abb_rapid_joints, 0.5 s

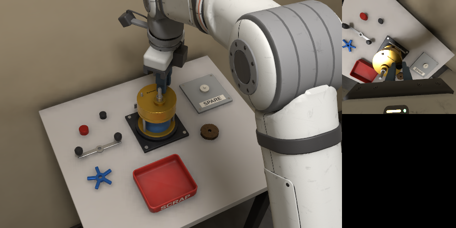R joints 5 33 86 0 60 -48, 649 -56 118, 0 0 -100, 67 -74 0, 16. Torso joints 368. Camera 92 220 763, 56 -30 -77, -44 -90 3
MoveAbsJ [5.5,33.2,86.4,0.0,60.3,-47.6], vmax, fine, tool0;
g_MoveTo 16.5;
Set_torso [368.0];

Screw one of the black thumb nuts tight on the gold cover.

MoveAbsJ [5.4,33.3,86.4,0.1,60.3,-30.3], vmax, fine, tool0;
g_MoveTo 0.0;
